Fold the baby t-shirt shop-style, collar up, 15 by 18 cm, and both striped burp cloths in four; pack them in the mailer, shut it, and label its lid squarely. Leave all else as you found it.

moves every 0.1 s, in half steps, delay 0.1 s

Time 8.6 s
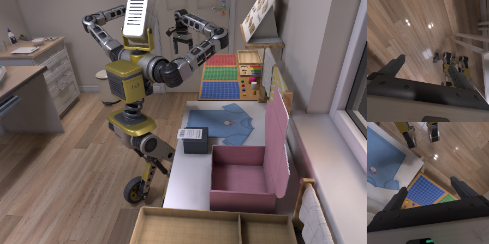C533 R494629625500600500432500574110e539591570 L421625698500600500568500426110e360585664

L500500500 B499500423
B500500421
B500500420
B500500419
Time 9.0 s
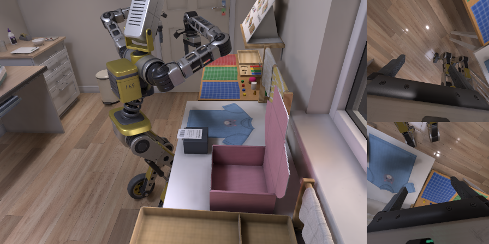C533 R508629607500600500454500589110e536591539 L457625697500600500546500411110e392585681

B500500419
B500500421
B500500424
B500500427
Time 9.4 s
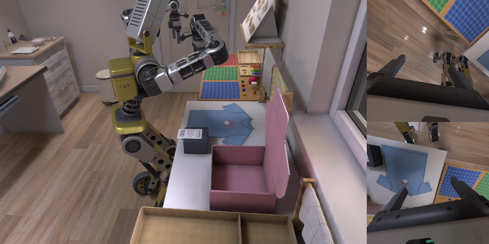C533 R515629589500600500475500597110e529591520 L485626688500600500525500403110e414585687

B500500431
B500500435
B500500441
B500500447
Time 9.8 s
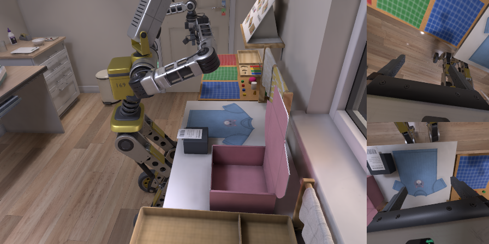C533 R519629571500600500496500600110e517591501 L510626674500600500504500400110e441585688

B500500454
B500500461
R499500503 B500500469
L499500503 B500500477
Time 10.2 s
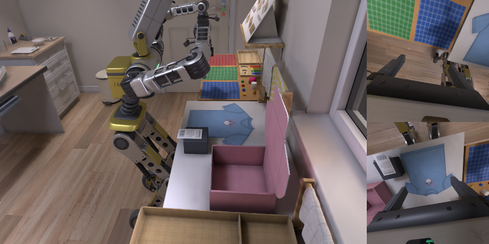C533 R519629559500600500511500599110e507591489 L525625662500600500489500401110e458585685

B500500485
L498500501 B500500493
hold
hold
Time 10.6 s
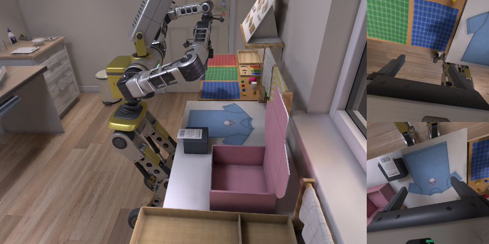C533 R518629555500600500516500599110e503591486 L530625657500600500484500401110e464585684

hold
hold
B502500500
B510500500
B518500500
